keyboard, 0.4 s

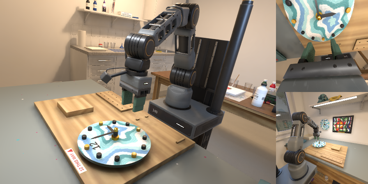R 11 232 531, 0 100 0, -65 0 76, 49. Base. Camera 393, 4 33 94, 99 -12 0

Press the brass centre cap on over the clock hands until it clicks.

> d23 r17 w19
